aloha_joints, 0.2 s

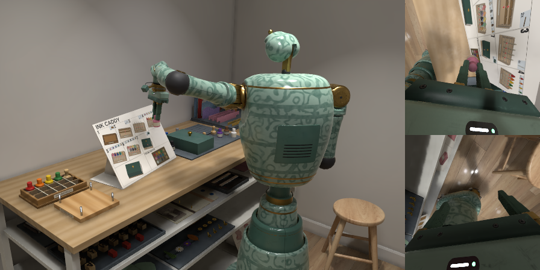R joints 1 -1 -4 101 38 -118 43, 350 -216 691, 0 0 -100, 0 -100 0, 110. L joints 72 134 -63 124 138 -110 -32, 158 567 1101, -6 11 -99, 87 48 0, 17. Torso joints 335. Base. Camera -1486 556 1573, 94 -12 -32, -12 -99 2
[1.261, 2.340, -1.098, 2.161, 2.404, -1.926, -0.555, 0.16, 0.024, -0.019, -0.066, 1.760, 0.664, -2.051, 0.751, 1.00, 0.335, 0.000, 0.000, 0.000]

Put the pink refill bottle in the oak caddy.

[1.260, 2.340, -1.096, 2.162, 2.405, -1.926, -0.553, 0.00, 0.025, -0.018, -0.065, 1.759, 0.665, -2.050, 0.750, 1.00, 0.335, -0.027, 0.028, -0.001]
